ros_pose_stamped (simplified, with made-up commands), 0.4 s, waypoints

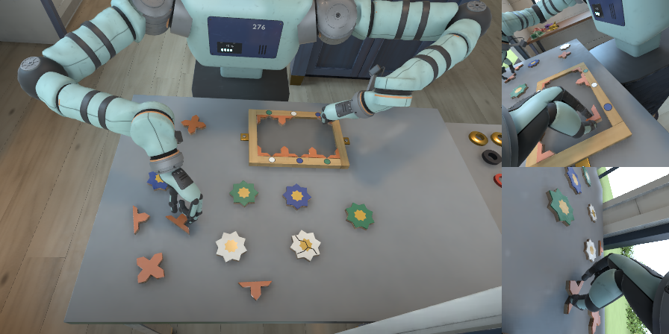R 570 -127 887, 33 -23 -91, 57 82 0, 18, tips 13 18 104, 13 61 105, 6 36 62. L 287 241 904, -41 13 -90, -9 98 18, 0, tips 13 -31 104, 13 -48 105, 5 -38 52. Base. Camera 843 -24 1482, -56 7 -83, 1 100 7
right_pose: {position: {x: 0.5701, y: -0.1266, z: 0.8872}, orientation: {x: 0.291, y: 0.934, z: -0.060, w: 0.197}}
right_gripper: {position: 0.0181}
right_thumb: {thumb_x: 0.0125, thumb_y: 0.0180, thumb_z: 0.1042}
right_index: {index_x: 0.0131, index_y: 0.0612, index_z: 0.1048}
right_middle: {middle_x: 0.0056, middle_y: 0.0362, middle_z: 0.0623}
left_pose: {position: {x: 0.2870, y: 0.2411, z: 0.9038}, orientation: {x: 0.064, y: -0.973, z: -0.080, w: 0.206}}
left_gripper: {position: 0.0000}
left_thumb: {thumb_x: 0.0129, thumb_y: -0.0307, thumb_z: 0.1037}
left_index: {index_x: 0.0134, index_y: -0.0479, index_z: 0.1050}
left_middle: {middle_x: 0.0055, middle_y: -0.0382, middle_z: 0.0524}
base: {forward: 0.0000, left: 0.0000, turn_left: 0.000}

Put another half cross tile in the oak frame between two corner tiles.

right_pose: {position: {x: 0.5705, y: -0.1263, z: 0.8870}, orientation: {x: 0.290, y: 0.934, z: -0.060, w: 0.198}}
right_thumb: {thumb_x: 0.0127, thumb_y: 0.0186, thumb_z: 0.1042}
right_index: {index_x: 0.0131, index_y: 0.0613, index_z: 0.1048}
right_middle: {middle_x: 0.0056, middle_y: 0.0367, middle_z: 0.0618}
left_pose: {position: {x: 0.2776, y: 0.2481, z: 0.8965}, orientation: {x: 0.047, y: -0.973, z: -0.088, w: 0.208}}
left_thumb: {thumb_x: 0.0139, thumb_y: -0.0392, thumb_z: 0.1010}
left_index: {index_x: 0.0152, index_y: -0.0397, index_z: 0.1021}
left_middle: {middle_x: 0.0054, middle_y: -0.0376, middle_z: 0.0530}
base: {forward: 0.0001, left: 0.0001, turn_left: 0.000}
